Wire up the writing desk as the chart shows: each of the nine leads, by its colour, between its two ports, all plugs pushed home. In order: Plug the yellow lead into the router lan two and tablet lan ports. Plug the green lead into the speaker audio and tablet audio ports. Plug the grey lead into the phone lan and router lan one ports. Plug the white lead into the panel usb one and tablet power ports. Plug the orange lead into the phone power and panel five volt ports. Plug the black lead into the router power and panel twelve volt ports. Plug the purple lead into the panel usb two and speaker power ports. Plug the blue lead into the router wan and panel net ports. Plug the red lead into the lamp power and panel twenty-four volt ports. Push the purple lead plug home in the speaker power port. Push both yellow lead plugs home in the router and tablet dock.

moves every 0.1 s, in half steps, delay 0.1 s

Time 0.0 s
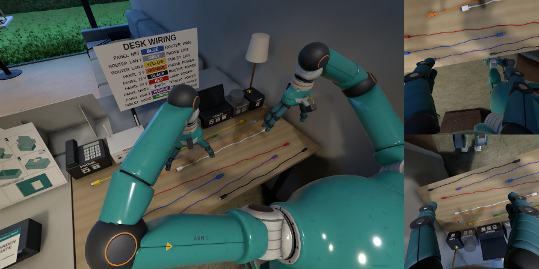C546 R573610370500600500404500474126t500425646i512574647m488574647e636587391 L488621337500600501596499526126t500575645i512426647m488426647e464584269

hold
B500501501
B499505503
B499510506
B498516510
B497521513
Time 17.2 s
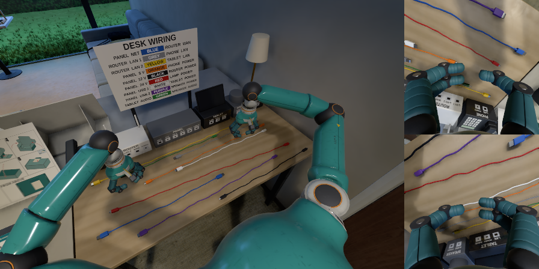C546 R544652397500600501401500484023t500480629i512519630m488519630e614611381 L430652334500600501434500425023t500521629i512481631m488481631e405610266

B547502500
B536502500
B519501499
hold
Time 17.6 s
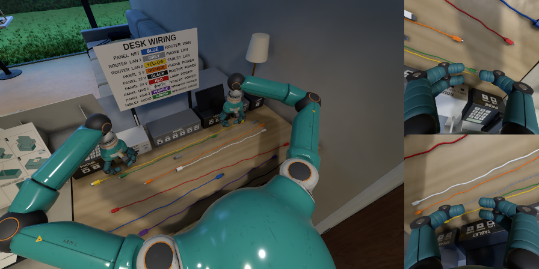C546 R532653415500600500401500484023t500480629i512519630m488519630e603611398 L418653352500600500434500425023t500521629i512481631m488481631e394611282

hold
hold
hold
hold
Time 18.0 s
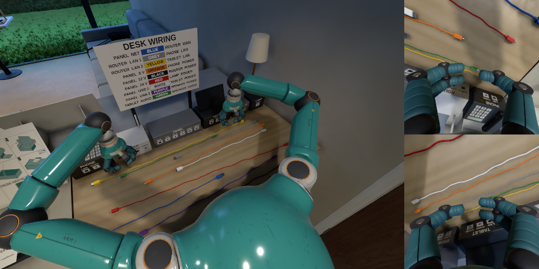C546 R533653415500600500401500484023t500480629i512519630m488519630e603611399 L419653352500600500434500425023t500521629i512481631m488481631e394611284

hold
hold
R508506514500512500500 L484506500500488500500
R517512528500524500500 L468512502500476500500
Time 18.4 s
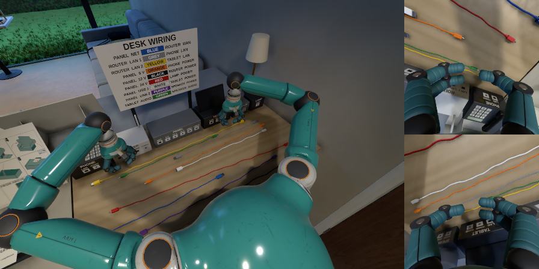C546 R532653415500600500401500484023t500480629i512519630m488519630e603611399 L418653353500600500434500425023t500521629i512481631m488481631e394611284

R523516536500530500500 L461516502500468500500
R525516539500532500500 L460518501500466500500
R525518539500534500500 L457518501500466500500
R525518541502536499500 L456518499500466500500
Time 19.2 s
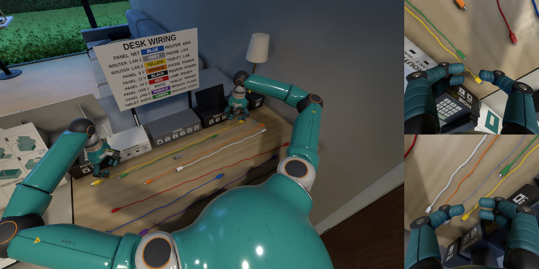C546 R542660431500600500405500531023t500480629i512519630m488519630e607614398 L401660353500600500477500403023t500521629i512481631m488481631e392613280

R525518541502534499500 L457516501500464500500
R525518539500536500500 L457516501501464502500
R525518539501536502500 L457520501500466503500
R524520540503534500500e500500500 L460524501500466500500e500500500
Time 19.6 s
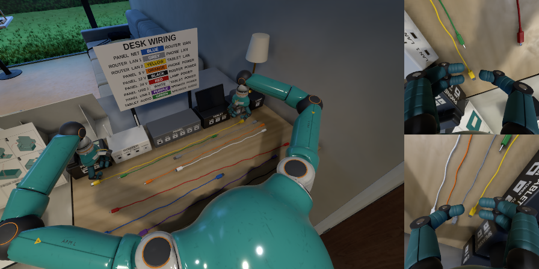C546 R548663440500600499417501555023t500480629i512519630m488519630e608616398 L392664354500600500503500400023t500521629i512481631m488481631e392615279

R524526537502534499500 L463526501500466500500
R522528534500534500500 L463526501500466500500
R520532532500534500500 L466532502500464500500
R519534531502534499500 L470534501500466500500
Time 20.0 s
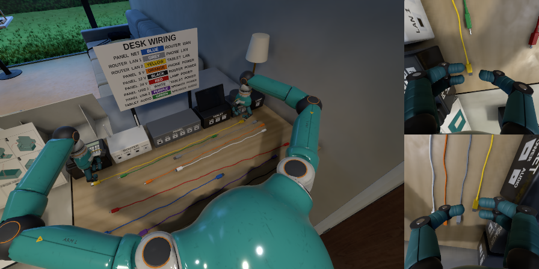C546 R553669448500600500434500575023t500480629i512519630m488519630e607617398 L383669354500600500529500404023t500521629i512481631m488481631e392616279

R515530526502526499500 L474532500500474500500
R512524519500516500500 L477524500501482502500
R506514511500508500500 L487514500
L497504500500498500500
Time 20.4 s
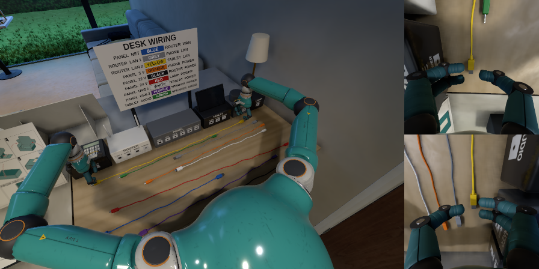C546 R556675454500600499450501587022t500480629i512519630m488519630e606619399 L377676354500600500548500412023t500521629i512481631m488481631e391619280

Rm500501501
Ri500501501
Rm500502501
hold
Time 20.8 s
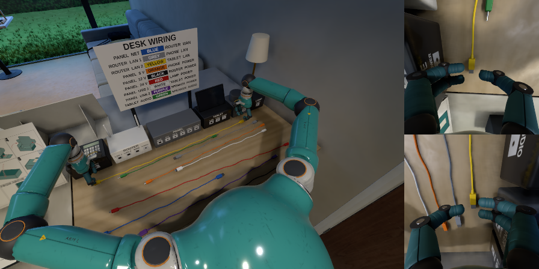C546 R556675454500600501451499587022t500479629i512519630m488519631e607619399 L377676354500600500549500413023t500521629i512481631m488481631e391619280

R500512503501500502500 L500510503
R497526502507500505500 L500528503
R497540502508502504500 L502542503
R495550504505500503500m500502500 L502550503
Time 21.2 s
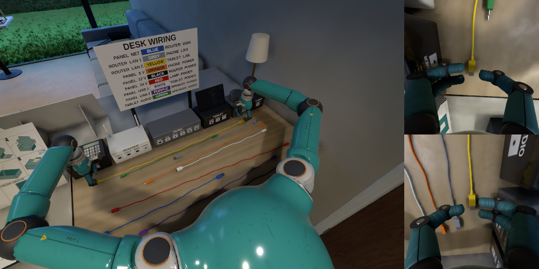C546 R556677454497600506452493587023t500479629i512519631m488519631e609620398 L377680354500600500549500413023t500521629i512481631m488481631e391620280

R497554505500500500500i500501500m500502500 L500546503
R495538507 L498536504
R495520504492498496500 L498520501
R497514502483498491500i500502500 L498510501
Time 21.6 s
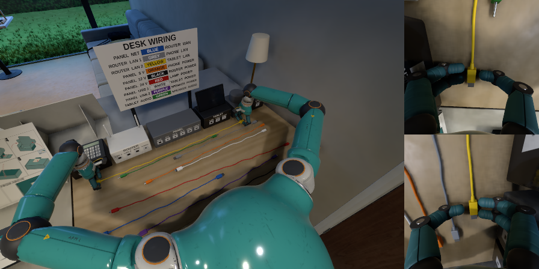C546 R556685454495599510452489587022t500479629i512519631m488519631e612622397 L378688354500600500549500413023t500521629i512481631m488481631e391623280

R496510501480500490500
R495504504m500503501
hold
hold
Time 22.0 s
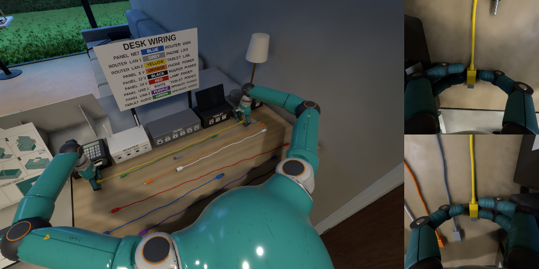C546 R557686453499600502452498588022t500479629i512519631m488519631e609623399 L377689354500600500549500413023t500521629i512481631m488481631e391623280

Ri500503500m500504500
hold
L499502506
hold
Ri500503500
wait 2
R495504507t500505500i500496500m500496500 Lt500495500i500505500m500505500
Rm500495500
R495506507t500505500i500496500m500495500 Lt500495500i500505500m500505500
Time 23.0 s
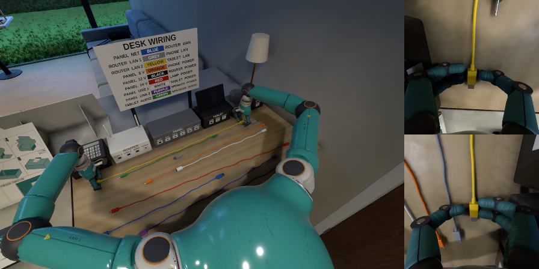C546 R557687454499600502452497588019t500481630i512517630m488518631e609623399 L377689354500600501549500413019t500519629i512483631m488482631e391624280

Rt500503500i500496500m500495500 Lt500497500i500505500m500505500
Rt500503500i500496501m500495500 Lt500497500i500505500m500505500
Rt500498500i500496501m500501500 Lt500502500i500505500m500501500
Rt500502498i500499499m500498499 Lt500498498i500502498m500502498
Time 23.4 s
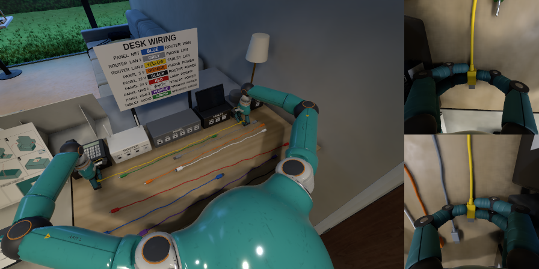C546 R556687454499600501452499588011t500484630i512512631m488512631e608623399 L377689354500600500549500413011t500515630i512488631m488487631e391624281

Rt500509494i500494496m500493496 Lt500491494i500507496m500507496
Rt500516490i500490493m500488493 Lt500484490i500510493m500512493
R498500501499498498500t500516489i500488492m500487492 Lt500489494i500508496m500509496
Rt500517489i500487493m500485492 Lt500488493i500509495m500511495
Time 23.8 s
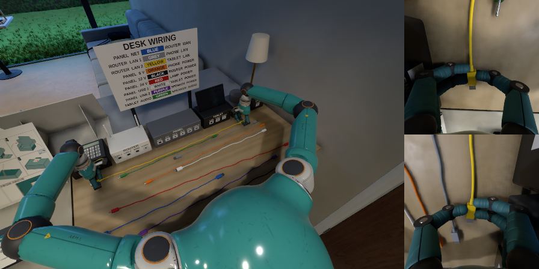C546 R556687454500600500452499588008t500485629i512510629m488512630e607624399 L377689354500600500549500413008t500514629i512490629m488488630e391624281

Lt500488493i500510496
Lt500487492i500510495m500512494
Rt500517489m500485491 Lt500486492i500510495
Lt500486491i500511494m500513493
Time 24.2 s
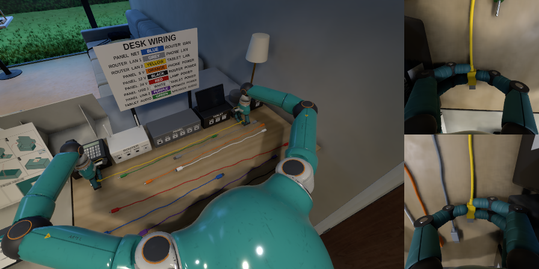C546 R556687454500600500452500588008t500486629i512510630m488511631e607624400 L377689354500600500549500413008t500514629i512490630m488488630e391624281

Lt500485491
R499492498 L500492500m500514493
R499478498 L500476500t500485490i500512494
R500464500 L500464500m500515492
R501460502e498480497 L500460500t500484489i500513493
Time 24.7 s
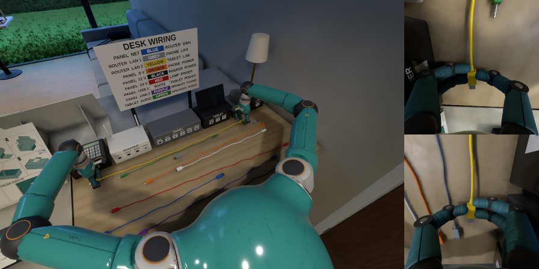C546 R556684454500600500451500587008t500486629i512510630m488512631e607623399 L377686354500600500549500413007t500514629i512491630m488488631e391623280

R501468502 L500468500t500483489e503482500
Lm500516491
Li500513492
Lt500482488i500514492
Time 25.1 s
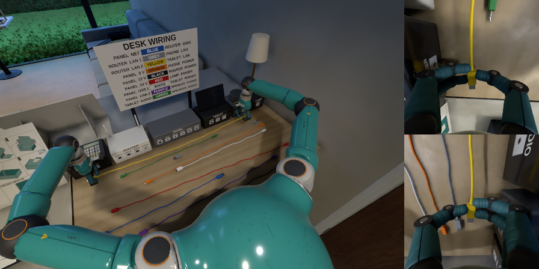C546 R556679454500600500451500587008t500486629i512510630m488512631e607619399 L377680354500600500549500413007t500514629i512491630m488488631e391620280

Lm500517491
hold
hold
L499498498
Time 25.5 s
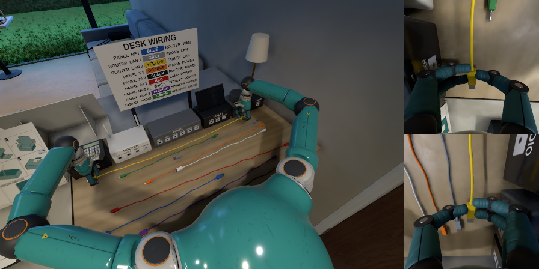C546 R556679454500600500451500587008t500486629i512510630m488512631e607620399 L377681354500600500549500413007t500514630i512491630m488488631e391620280

hold
hold
hold
hold
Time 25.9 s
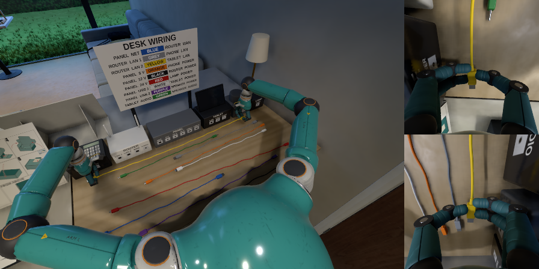C546 R556679454500600500451500587008t500486629i512510630m488512631e607620399 L377680354500600500549500413007t500514630i512491630m488488631e391620280

hold
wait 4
R492486496500490500500 L507488502500510500500
R485472491500478500500 L514474505500522500500
R483466488500468500500 L518464506500530500500
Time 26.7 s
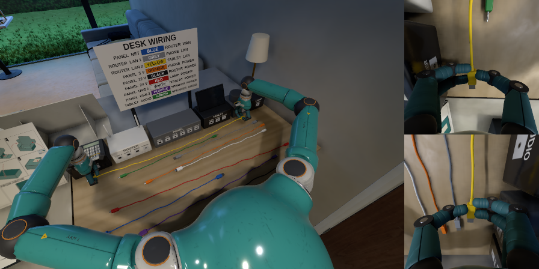C546 R555677453500600500447500585008t500486629i512510630m488512631e607619399 L378679355500600500544500410007t500514630i512491630m488488631e391620280

R482466486500464500500 L519464508500534500500
R478468484498464501500 L522466508500536500500
R476470483498464501500 L525468509500536503500
R474476480500464500500 L527472512500536503500
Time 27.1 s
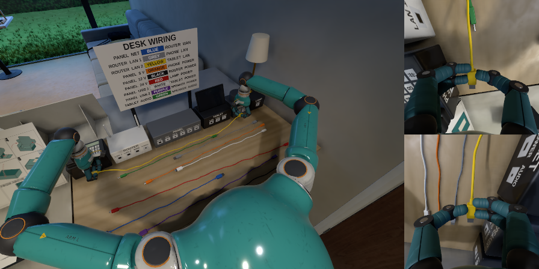C546 R551670450499600500427499568008t500486629i512510630m488512631e606617399 L383671356500600500520500402007t500514630i512491630m488488631e392618281

R470482478500464500500 L531478514500536500500
R469490476500464500500 L535486516500536500500
R467496475500464500500 L538492516500536500500
R467498475500464500500t500517490m500484490 L538496516500536500500
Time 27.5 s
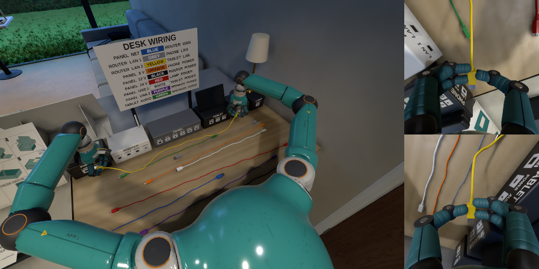C546 R545666445499600501411499546008t500486629i512510630m488512631e604617400 L390667359499600500492500400007t500514630i512491630m488488631e392616284

R466500476498464501500 L538498516500536500500
R466500476498464501500 L538500516500536500500e505492516
R467500475500464500500 L538500516500536500500e505492516
R467500475500464500500 L540500515500536500500
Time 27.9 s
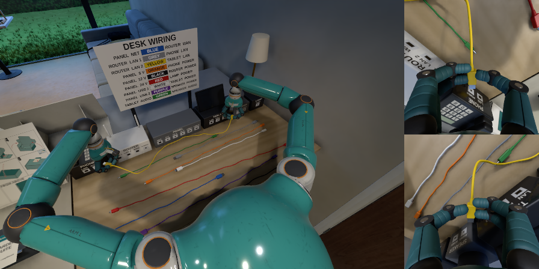C546 R537666440499600500402499520008t500486630i512510630m488512631e601617401 L398666363499600501465500406007t500514630i512491630m488488631e393616287

R466500476498464501500 L540500515500536500500
R466500476498464501500 L537500514500536500500
R467500475501464502500e485494504 L538500516500536500500
R467502475501464502500 L536504517500536500500
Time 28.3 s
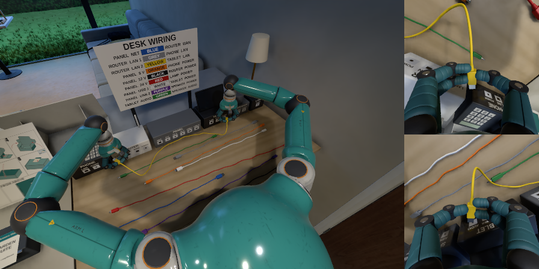C546 R530666434499600500400499492008t500486630i512510630m488512631e598618402 L406666366499600501441500419007t500514630i512491630m488488631e394616291

R467504478498464501500 L533508520502536499500
R466512483498464501500 L527518522502536499500
R467520490500464500500 L520526522500536500500
R474528500500464500500 L508534519501536502500
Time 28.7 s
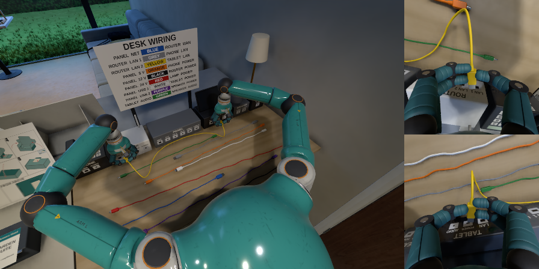C546 R523668430498600500406498465008t500486630i512510630m488512631e594618404 L413669370500600501421501438007t500514630i512491630m488488631e395618296

R481534508500464500500 L498536520501534502500
R485540517500472500500 L492540519500526500500
R487542523501482502500 L489544521500516500500
R487534523 L487534523501508502500
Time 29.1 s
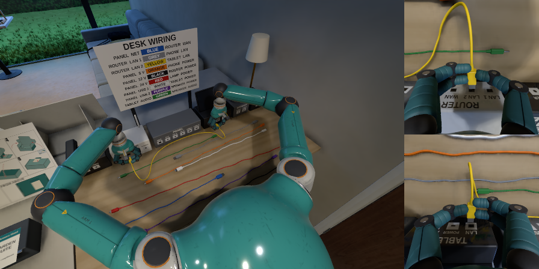C546 R519676432499600499417498444008t500486630i512510630m488512631e589622405 L413677375500600501409500457007t500514630i512491630m488488631e396622300

R489520521500498500500 L489520519
R494510512 L493508511
L498504504
R500500500
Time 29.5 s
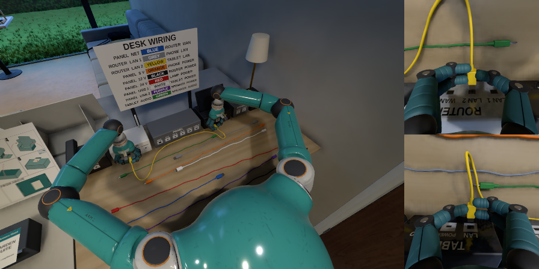C546 R517680436498600499418498442008t500486630i512510630m488512631e586625406 L411682378499600502409500460007t500514630i512491630m488488631e397625303

hold
hold
R495498507499500498500 L498498504499500498500
R491496512496500498500 L496498508498500497500
R491498512496500498500 L496498511
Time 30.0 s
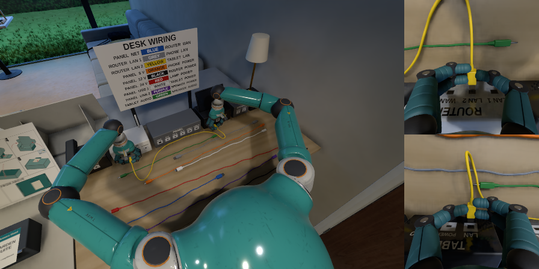C546 R516680437499600499418498443008t500486630i512510630m488512631e585625406 L411682378500600502409500460007t500514630i512491630m488488631e397625303

R494498512 L494500512
R493498511 L494500512
R491500512 L493500511
L495500507
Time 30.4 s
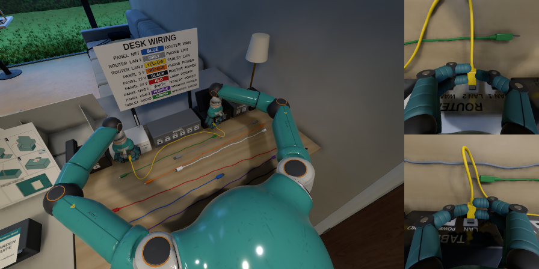C546 R515679439500600497418498443008t500486630i512510630m488512631e581625407 L410681381501600501409501459007t500514630i512491630m488488631e399625306

R498500504
hold
hold
R495500509i500487492m500483489 L495500509e504492505
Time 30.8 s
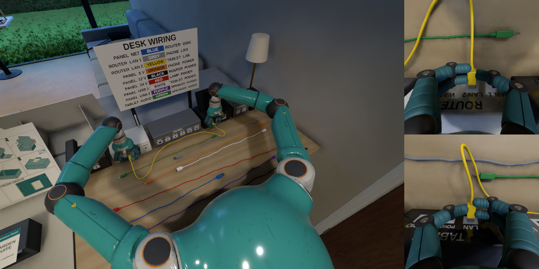C546 R514679440500600497418498443008t500486630i512510630m488512631e580625407 L409681381501600501409501460007t500514630i512491630m488488631e399626306

R492500516 L490500516
R489500519 L489500519
R489500521 L489500521
hold
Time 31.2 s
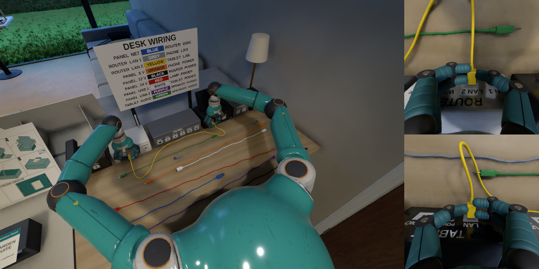C546 R514679441500600496418498442008t500486630i512510630m488512631e578626407 L408681383501600500409501460007t500514630i512491630m488488632e400625308

Rt500517488m500485491
R498500504 L498500504
R500500497 L500500497
R500500500 L500500500
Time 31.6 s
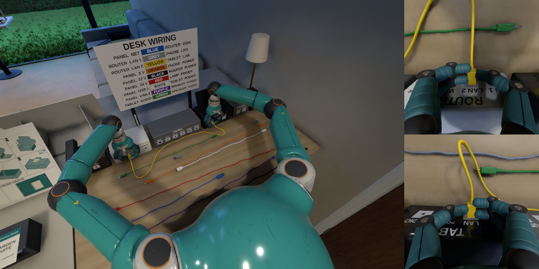C546 R513679442500600497418498442008t500486630i512510630m488512631e578626407 L408681383500600501409501460007t500514630i512491630m488488631e400625308

R500500503 L498500504
R498500504t500515489i500488493m500486492
Rt500517488i500487492m500484491
hold
hold
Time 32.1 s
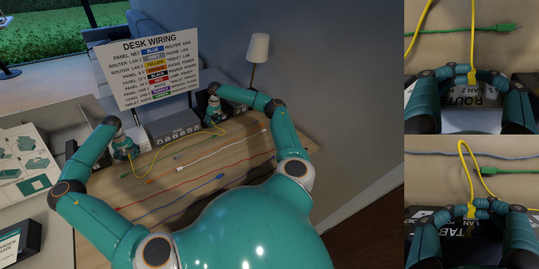C546 R513679442500600497418498443008t500486630i512510630m488512631e578626407 L408681383501600501409501460007t500514630i512491630m488488631e400625308

Rt500509494i500493496m500492495 Lt500483489i500512493m500515491
Rt500499500i500499500m500499500 Lt500492494i500503496m500506495
Rt500498500i500501500m500501500 Lt500503500i500493500m500496499
Rt500497500i500503500m500503500 Lt500507501i500489500m500492499
Rt500496500i500504500m500504500 Lt500508501i500489501m500492500
Rt500493501i500509500m500507500 Lt500506500i500491501m500494500
